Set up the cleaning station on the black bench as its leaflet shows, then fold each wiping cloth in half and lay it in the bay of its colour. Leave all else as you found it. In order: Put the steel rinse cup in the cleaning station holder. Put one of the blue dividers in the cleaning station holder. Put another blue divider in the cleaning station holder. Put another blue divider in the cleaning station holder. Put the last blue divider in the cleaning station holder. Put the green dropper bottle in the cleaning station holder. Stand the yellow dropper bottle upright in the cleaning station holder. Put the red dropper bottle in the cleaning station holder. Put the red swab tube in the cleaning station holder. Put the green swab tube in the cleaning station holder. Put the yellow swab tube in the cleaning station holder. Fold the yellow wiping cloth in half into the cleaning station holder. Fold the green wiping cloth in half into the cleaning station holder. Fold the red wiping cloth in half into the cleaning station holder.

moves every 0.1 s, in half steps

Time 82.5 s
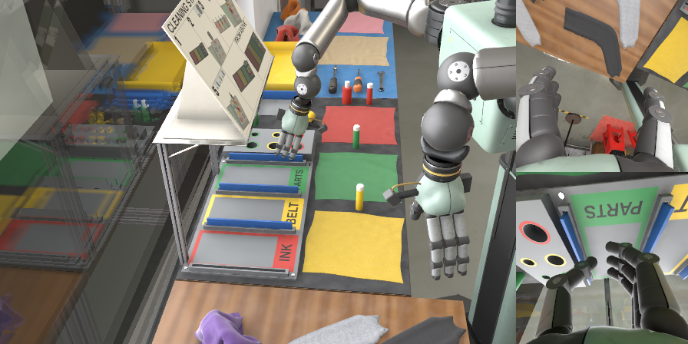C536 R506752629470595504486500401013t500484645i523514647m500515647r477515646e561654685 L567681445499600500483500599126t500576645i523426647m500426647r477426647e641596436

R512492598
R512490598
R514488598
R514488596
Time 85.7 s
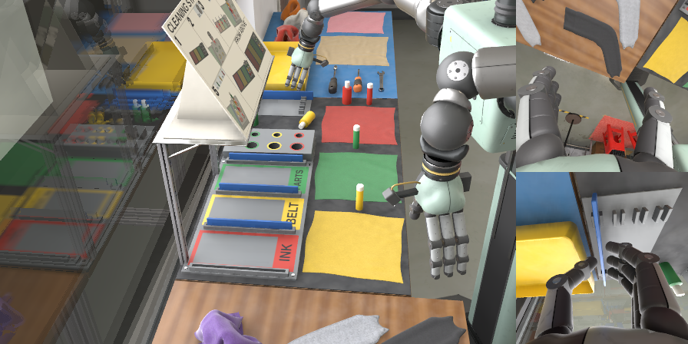C536 R518758748469595505485500401013t500484645i523514647m500515647r477515646e595657701 L566681445499600500483500599126t500576645i523426647m500426647r477426647e641596436

R503498497
hold
hold
R502498499
R502504499
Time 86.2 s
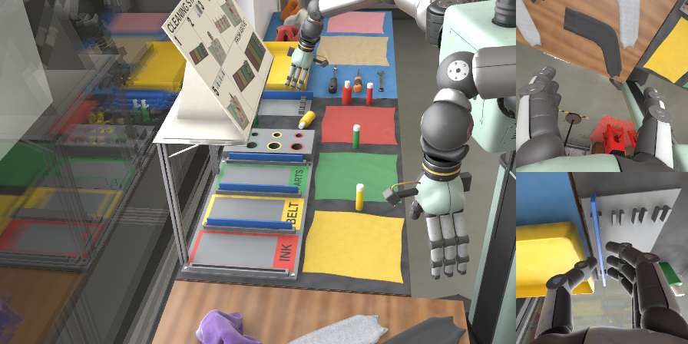C536 R519758748469595505485500401013t500484645i523514647m500515647r477515646e595657701 L566681445499600500483500599126t500576645i523426647m500426647r477426647e641596436

R501508498
R501508498500498500500
R502508501
R502510499
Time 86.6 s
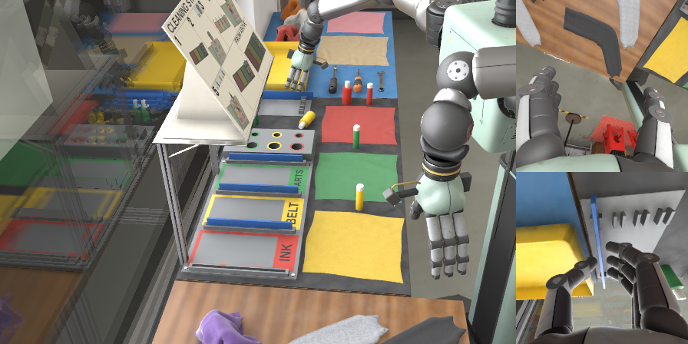C536 R518760748470595505486500401013t500484645i523514647m500515647r477515646e593658701 L566681445499600500483500599126t500576645i523426647m500426647r477426647e641596436

R501508498
R501508498
R502508499
R502508499
